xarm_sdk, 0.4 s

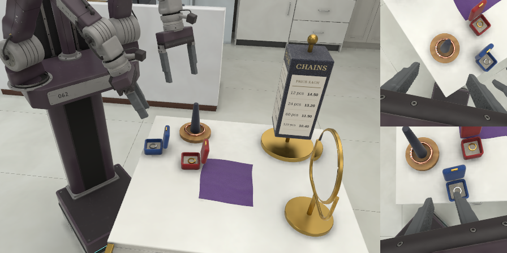R 449 39 132, 22 31 -93, 82 -57 0, 40. L 429 201 197, 28 0 -96, 0 -100 0, 92. Camera 1182 -358 660, -64 51 -58, 61 79 2
right.set_servo_cartesian([449.3, 39.5, 131.7, 180.0, -22.3, 54.9])
right.set_gripper_position(310)
left.set_servo_cartesian([429.2, 200.6, 197.5, -179.9, -16.0, -0.1])
left.set_gripper_position(713)

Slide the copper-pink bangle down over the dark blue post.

finish()
